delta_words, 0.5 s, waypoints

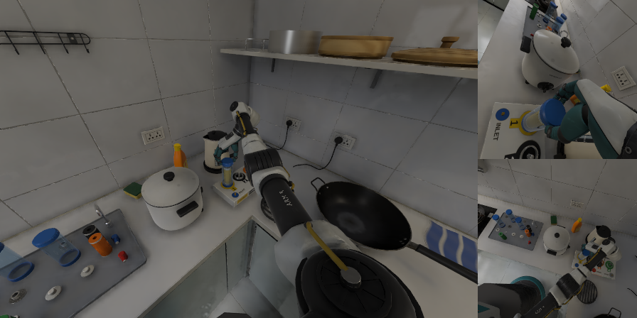R -43 464 636, -1 100 -1, -95 -1 -31, 50, tips 15 15 125, 24 80 126, 7 79 126, -10 40 61, -21 39 55. Base. Head -45 34. Camera 1465, 1 58 81, 100 -2 0

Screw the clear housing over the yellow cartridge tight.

R right 1 near 2 cw 26 close 15t500520496i499489499m500489498r500501496l500501497 B500500500 E500500
